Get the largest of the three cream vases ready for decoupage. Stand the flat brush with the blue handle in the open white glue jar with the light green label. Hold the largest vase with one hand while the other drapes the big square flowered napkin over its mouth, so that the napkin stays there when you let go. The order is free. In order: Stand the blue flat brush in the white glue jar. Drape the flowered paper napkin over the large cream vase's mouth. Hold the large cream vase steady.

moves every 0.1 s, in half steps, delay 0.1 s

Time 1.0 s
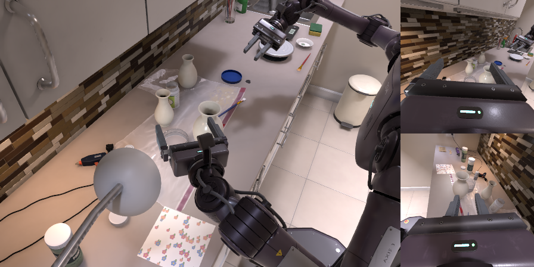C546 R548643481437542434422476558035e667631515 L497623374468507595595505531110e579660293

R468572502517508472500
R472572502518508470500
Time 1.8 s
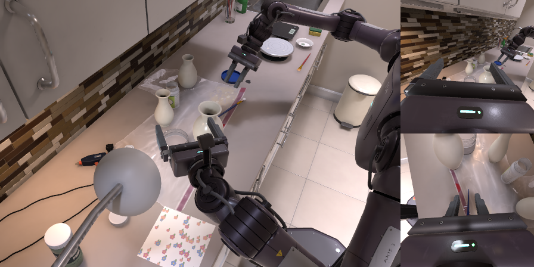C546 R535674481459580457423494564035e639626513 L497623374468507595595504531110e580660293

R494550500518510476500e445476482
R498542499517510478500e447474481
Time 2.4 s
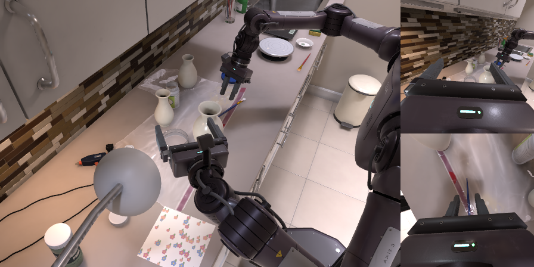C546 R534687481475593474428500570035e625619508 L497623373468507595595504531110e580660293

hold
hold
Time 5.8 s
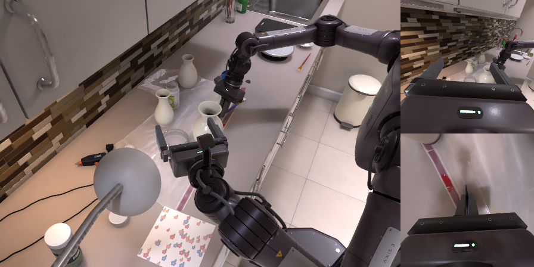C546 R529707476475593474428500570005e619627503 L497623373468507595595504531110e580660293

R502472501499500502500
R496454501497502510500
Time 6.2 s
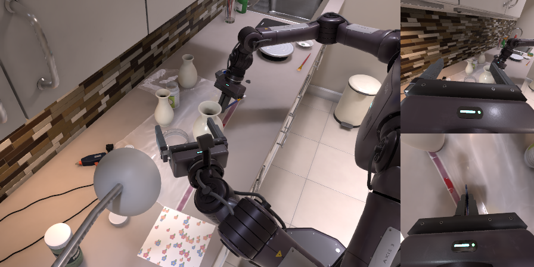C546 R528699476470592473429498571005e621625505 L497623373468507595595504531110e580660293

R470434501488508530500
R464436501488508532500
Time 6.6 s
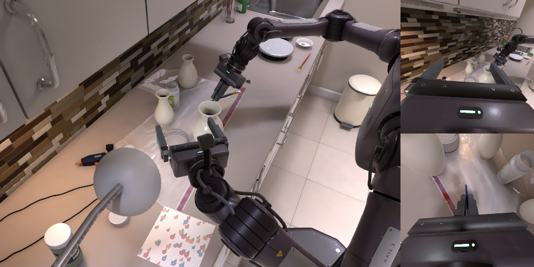C546 R520685476450581468435489575005e629625509 L498623374468507595595504531110e580660293

R456434505488510532500
R454434506488510532500
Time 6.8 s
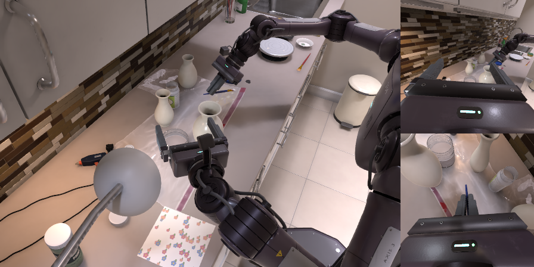C546 R515678477439572467439485578005e631625510 L497623373468507595595504531110e580660293

R455434504488508532500
R454436506487506534500
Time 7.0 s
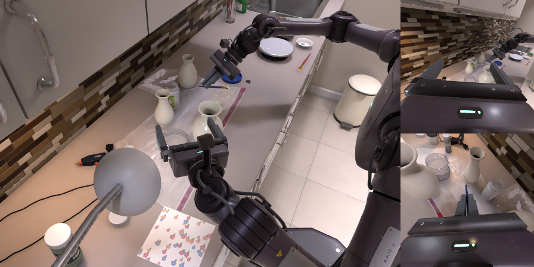C546 R510670477430563466444482581005e633627511 L497623373468507595595504531110e579660293

R453438508485508533500
R453440508486508531500
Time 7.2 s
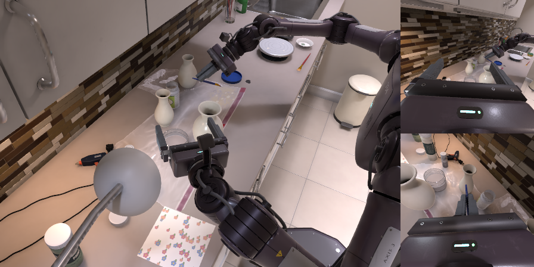C546 R504664478422552465449479583005e634628511 L497623373468507595595504531110e579660293

R453442508488508532500
R455446509488508532500
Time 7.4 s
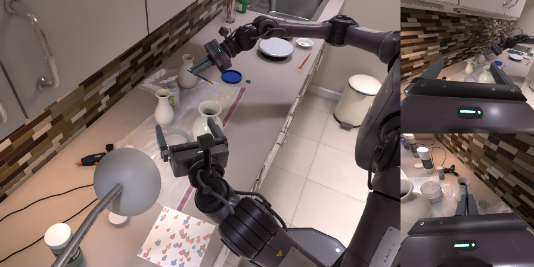C546 R499657479416540465454478586005e633630510 L497623374468507595595504531110e579660293

R458450507486506531500
R462452509486506531500
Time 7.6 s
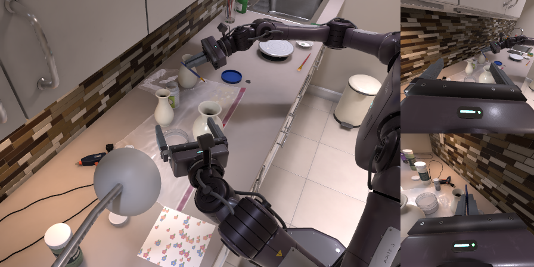C546 R493651480410528466459477588005e632632509 L497623373468507595595504531110e579660293

R464456507488508532500
R468462507487508534500
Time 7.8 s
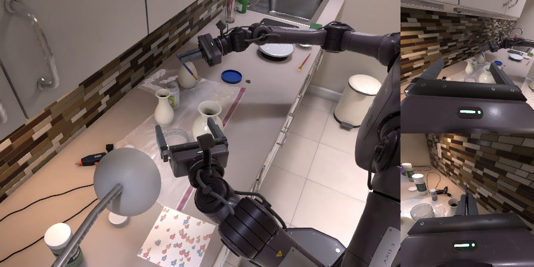C546 R489646481407516467464477590005e630635507 L497623373468507595595504531110e579660293

R474466508485506533500
R479474508486506531500
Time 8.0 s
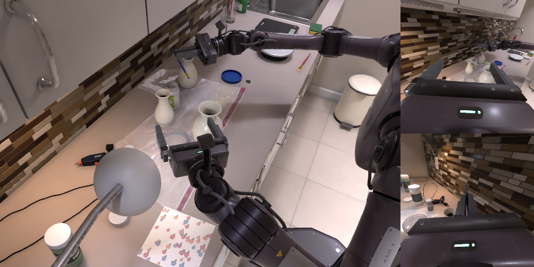C546 R485642481405502469469477592005e628639505 L497623373468507595595504531110e580660293

R483480507486506531500
R492486506488506530500
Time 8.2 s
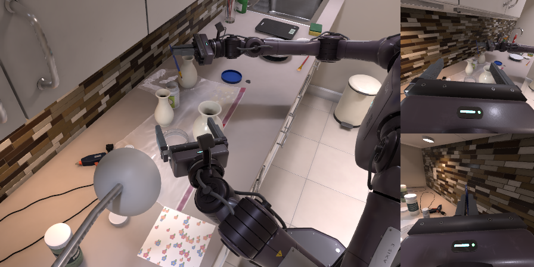C546 R482640482405489471474479594005e626642502 L497623373468507595595504531110e580660293

R496492505490506526500
R501496504492504518500
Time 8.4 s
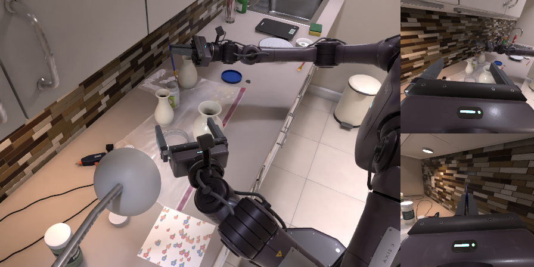C546 R481638483406478474478480596005e624646498 L497623373468507595595504531110e580660293

R503498503494502513500
hold
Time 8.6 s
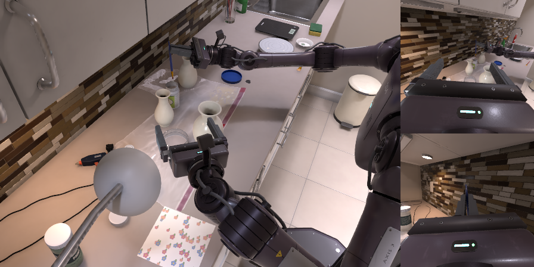C546 R481638483407471476480482596005e623649495 L497623373468507595595504531110e580660293

hold
hold
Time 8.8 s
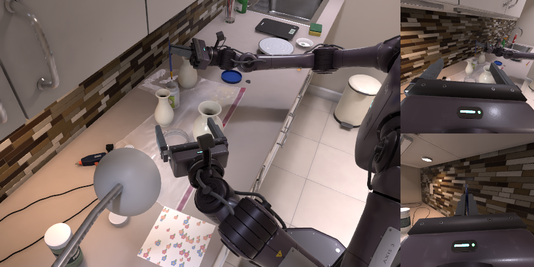C546 R481638483408470476481482597005e622650494 L497623373468507595595504531110e580660293

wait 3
R504496501
hold
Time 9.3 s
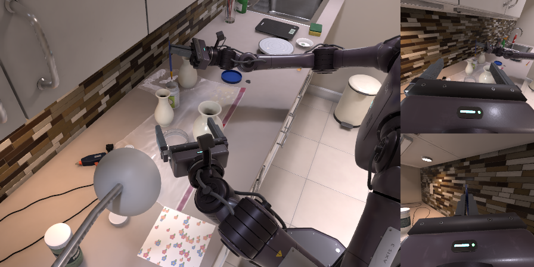C546 R481638483408470476481482597005e622650494 L497623373468507595595504531110e580660293

hold
hold
R503508503
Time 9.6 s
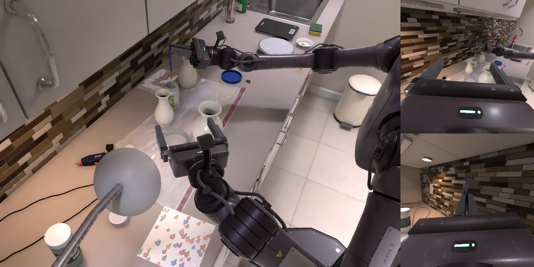C546 R481638483408470476481482597005e622650495 L497623373468507595595504531110e580660293

R503522503
R503542503
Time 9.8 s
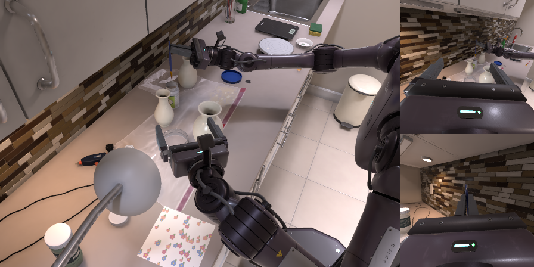C546 R481639484408470476481482597005e622650494 L497623373468507595595504531110e580660293

R503556503
R504562506
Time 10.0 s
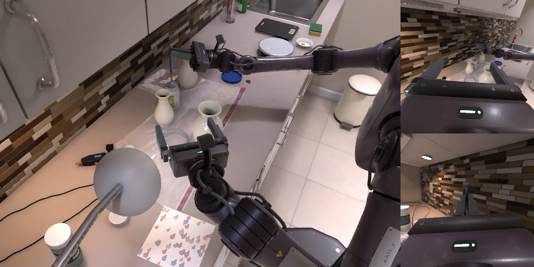C546 R481643484408470476481482596005e622652493 L497623373468507595595504531110e580660293

R504562508
R504558506
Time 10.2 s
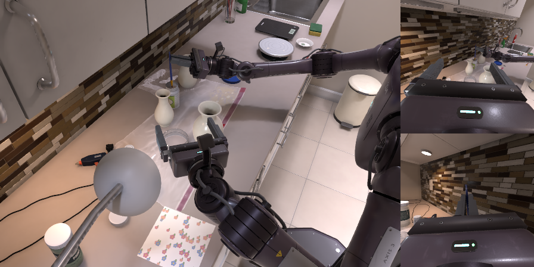C546 R481651484408470476481482596005e621654491 L497623373468507595595504531110e580660293

R504552506
R505540504
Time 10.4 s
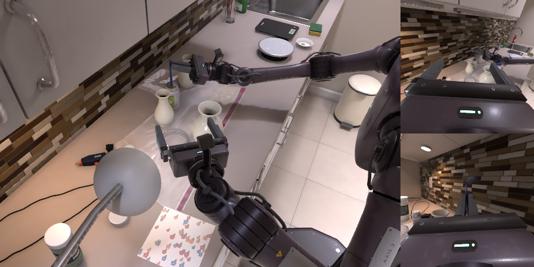C546 R481657485408470476481482596005e620655488 L497623373468507595595504531110e580660293

R504528501
R503520503
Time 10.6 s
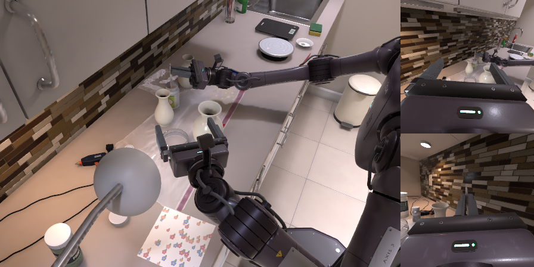C546 R481663485408470476481482596005e618656486 L497623373468507595595504531110e580660293

R503516503
hold
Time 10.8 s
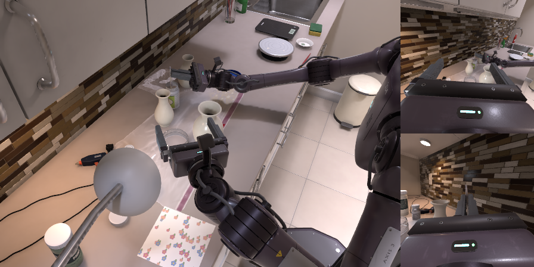C546 R481665486408470476481482596005e617657484 L497623373468507595595504531110e580660293

hold
hold
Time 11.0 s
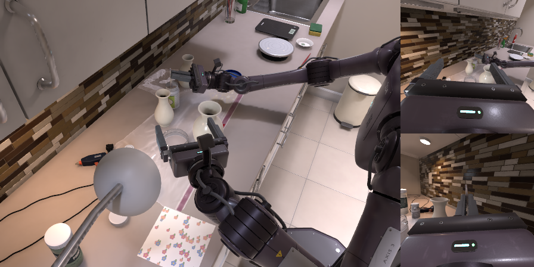C546 R481667486408470476481482596005e617657484 L497623373468507595595504531110e580660293

R504498499500500500540
R504498499500500500540
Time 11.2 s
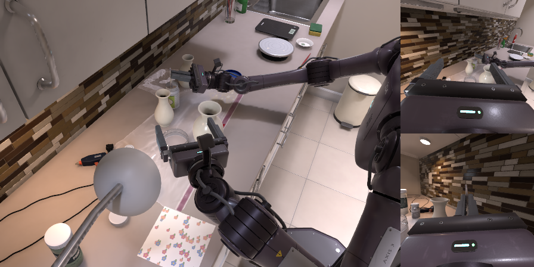C546 R481666486408470476481482596005e617657484 L497623373468507595595504531110e580660293

R504498501500500500540
R504498501500500500540
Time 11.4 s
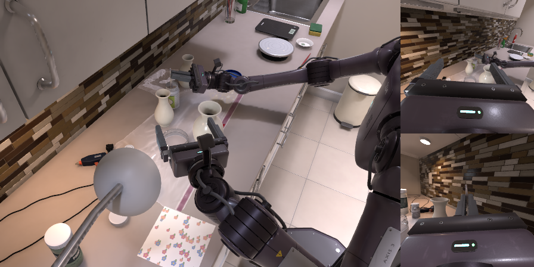C546 R481666486408470476481482596005e617657484 L497623373468507595595504531110e580660293

R504496501500500500540
R504496499500500500530
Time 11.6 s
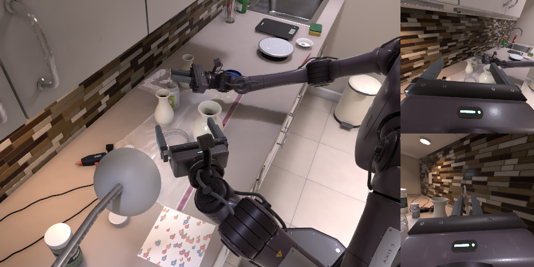C546 R481667486408470476481482596025e617657484 L497623373468507595595504531110e580660293

hold
hold
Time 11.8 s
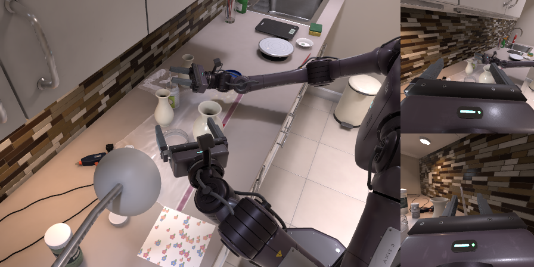C546 R481666486408470476481482596045e617657484 L497623373468507595595504531110e580660293

hold
hold
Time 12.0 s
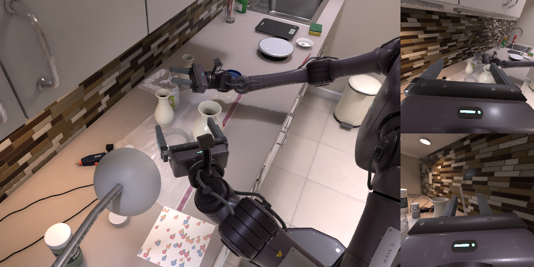C546 R481666486408470476481482596052e617657484 L497623373468507595595504531110e580660293

R504498501
hold
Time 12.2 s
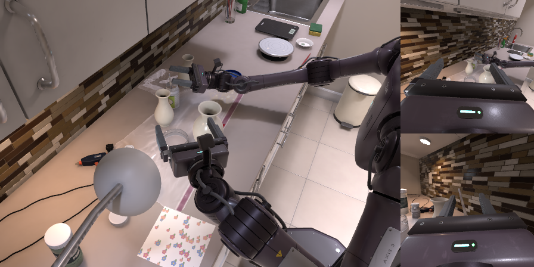C546 R481666486408470476481482596055e617657484 L497623373468507595595504531110e580660293

hold
L505508504497498497460
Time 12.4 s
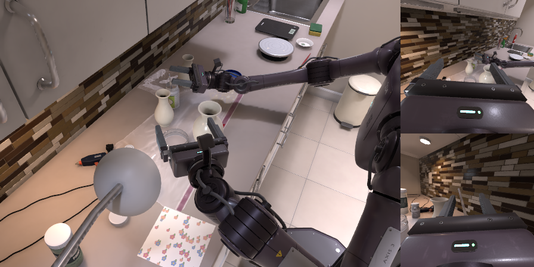C546 R481666486408470476481482596055e617657484 L497623373468507595595504531110e580660293

L506518508494496494460
L508534513489494488460
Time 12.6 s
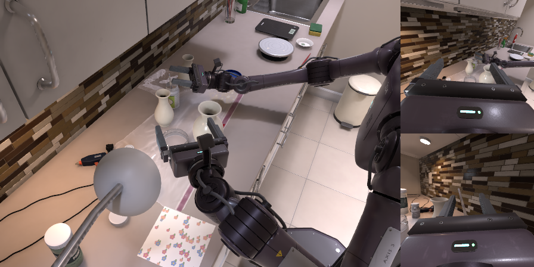C546 R481666486408470476481482596055e617657484 L497624374468509594595504532110e580660293

L509550518484490484500
L508560515479486481460
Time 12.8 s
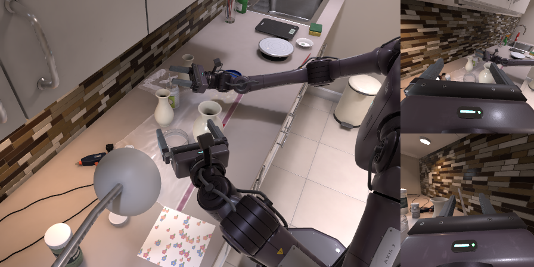C546 R481666486408470476481482596055e617657484 L498627375466514593594501534105e580660293

R506498502 L509564511478484478460
R515500505 L509566505480484477460
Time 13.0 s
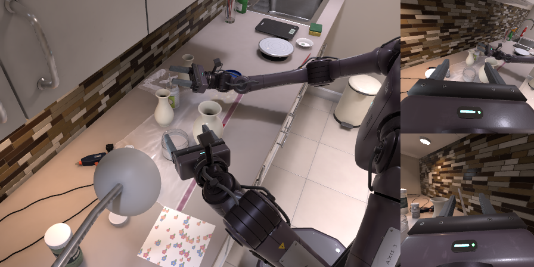C546 R481666486408470476481482596055e617657484 L498634377463523590592497539076e582660292

R529500507 L509566499480482479469
R551502506 L509564492478482478500
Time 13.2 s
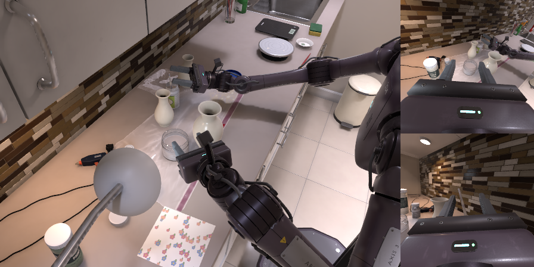C546 R482666486408470476481482596055e618657485 L499642377460534585589492545047e582659290

R570506497 L511562487478482478500
R583516483501496492500 L510562482479480481500
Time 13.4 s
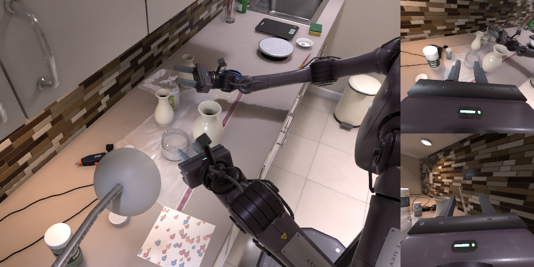C546 R486667487408470476481482596055e624659488 L499650376457544579585489552030e583657289

R587524465499494483540 L509560480479480481500
R588530455499492477540 L508558475479480481500e490464478
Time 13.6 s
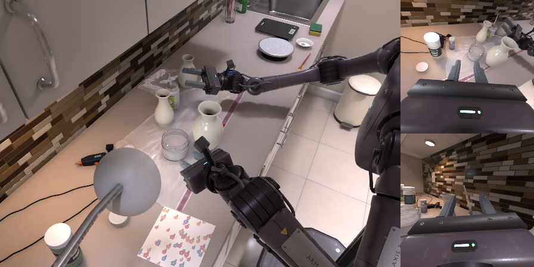C546 R495669485407473475479483596055e634660493 L500657375455554572579487559030e583656287

R587534452500490473540 L509554473480478483500e492458474
R583538451500490473540 L509552471480478483500e485460481
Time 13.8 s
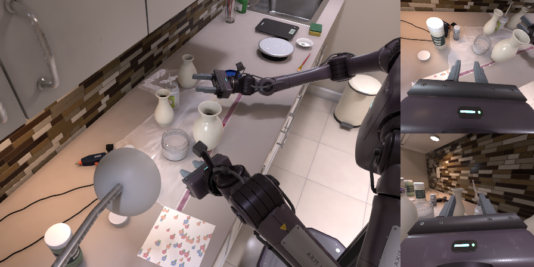C546 R505672480406481473476485596060e644659498 L501663372455563563574486566030e583653285

R580538448500492475535 L509550471478476483500e477450480
R577538443500492475500 L508548469478476483500e471436478
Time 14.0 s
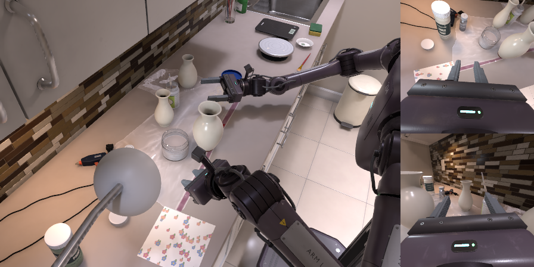C546 R514677475405492470471488595089e653656502 L502669369454570555567487573030e582649283

R572540439500494473500 L510542468480476485500e469438484
R564540430500494473500 L510538470480476485500
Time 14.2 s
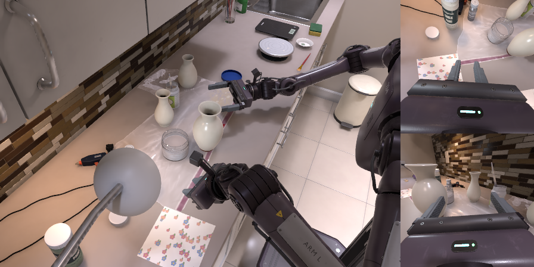C546 R523681468406501467467491594110e659653505 L502675365454577544559489580030e579642280

R554538423500494473500 L512536470481476488500
R537536424501494477500 L513536466481476488500
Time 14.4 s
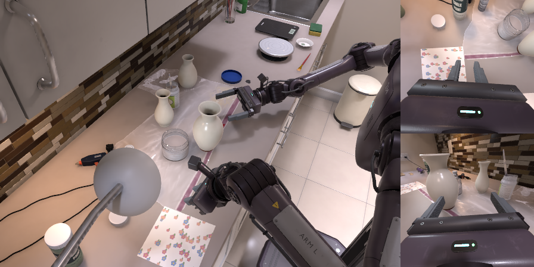C546 R530686461407511465465495593110e663652506 L503680362455583534550492586030e576636279

R521530427501496484500 L517534468482480490500e472458502
R507518446499498489500 L519520475489488494500e486454498
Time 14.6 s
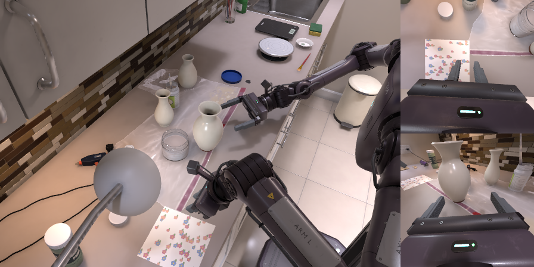C546 R534690452409520464462498593110e664652506 L504684359457587523542497591030e572630279

R502508467 L525510489e498456493
R503500484 L518504497
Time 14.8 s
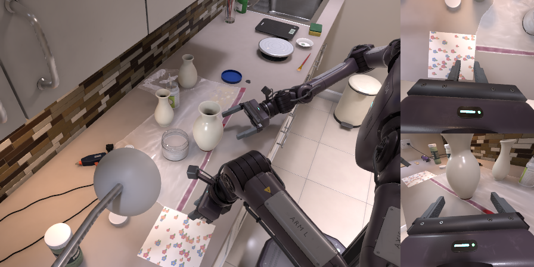C546 R535693446410524463462500592110e662654504 L506687356458589517537500593030e570625279

hold
L504498499
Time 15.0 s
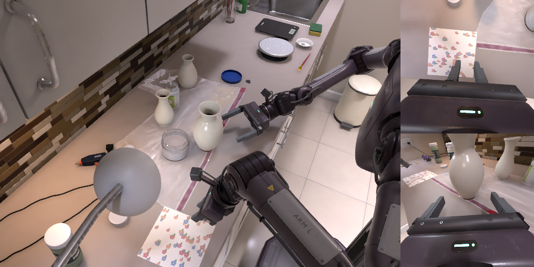C546 R535693443410524463462500592110e662655504 L508687355458589516537500593030e571622278

hold
hold
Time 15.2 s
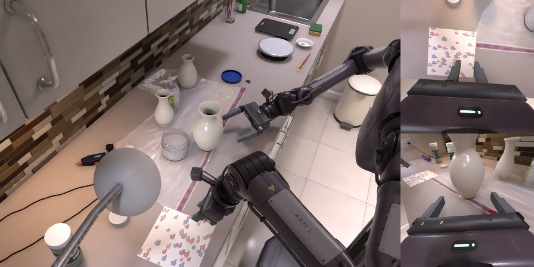C546 R535693443410524463462500592110e662655504 L508687355458589517537500593030e571622278

hold
hold
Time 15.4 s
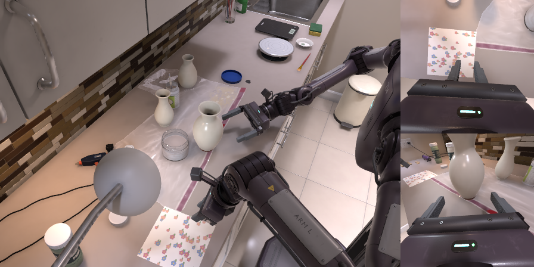C546 R535693444410524463462500592110e662655504 L508687356458589517537500593030e571622278

L507496498
L508496496
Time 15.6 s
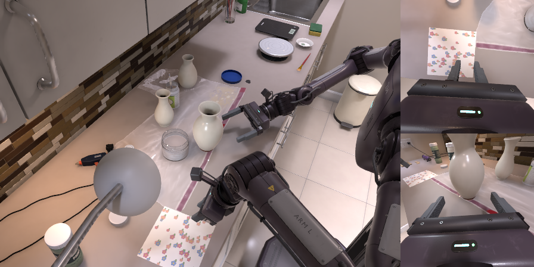C546 R535693444410524463462500592110e662655504 L508687356458589517537500593030e571622278

hold
L505498497
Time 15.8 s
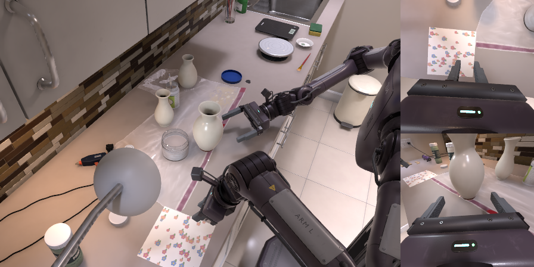C546 R535693444410524463462500592110e662655504 L508687355458589517537500593030e571621278

hold
L504498499
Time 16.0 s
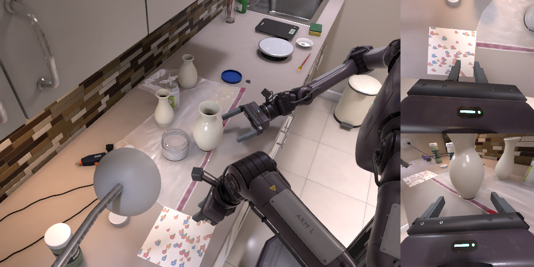C546 R535693444410524463462500592110e662655504 L508687355458589517537500593030e571621278

R500500500 L503500499
R491502495 L498508499
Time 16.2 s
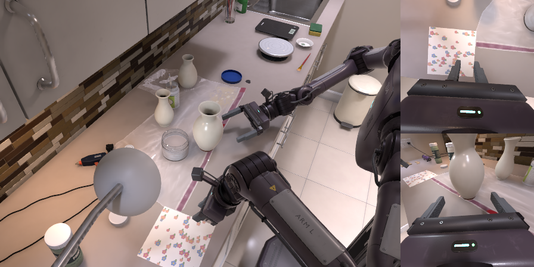C546 R535693444410524463462500592110e662655504 L508687355458589517537500593030e571621278

R478506491 L493522502
R461510483 L484538505
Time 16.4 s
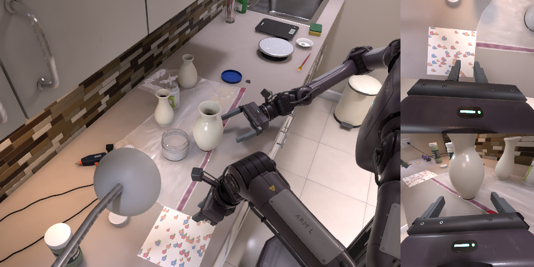C546 R534693443410524463462500592110e661655503 L508688356458589517537500593030e571621278

R450512480 L476552509
R449514477 L474554510
